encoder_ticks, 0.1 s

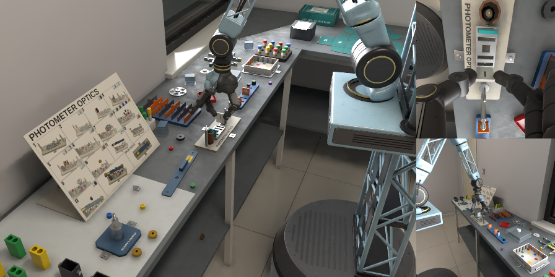R joints -7 26 -4 130 3 22 11, 554 27 86, 4 -1 -100, 98 -18 4, 24, tips 0 -26 176, 30 102 174, 0 22 178, -30 94 177. Torso joints 493. Base. Camera 255 1297 888, 22 -79 -58, -97 -25 -1
1971,2340,2004,3527,2082,2301,2170,24,0,-26,176,30,102,174,0,22,178,-30,94,177,493,0,0,2048

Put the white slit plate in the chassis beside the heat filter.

1974,2353,2007,3529,2085,2284,2167,10,0,-14,172,30,108,170,0,5,172,-30,95,176,493,0,0,2048
